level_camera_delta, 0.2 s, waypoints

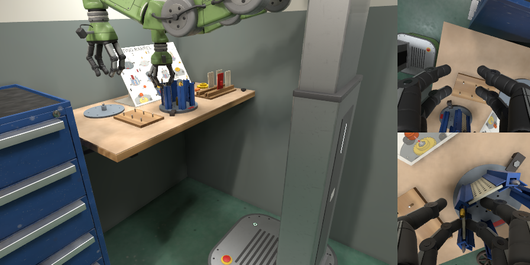R -173 267 1180, -2 100 -1, 93 3 36, 48, tips 18 -32 147, 18 32 146, -18 8 145, -18 -8 146. L -302 143 858, 1 100 0, -91 1 42, 38, tips 18 27 146, 18 -27 146, -18 -26 146, -18 27 147. Base. Camera 1179, -2 40 92, 100 4 0

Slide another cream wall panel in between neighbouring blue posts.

R500493500500500500502t500499500i500502500m500501500r500499500 L500500500500500500501t500500500i500500500m500500500r500500500 B500500500
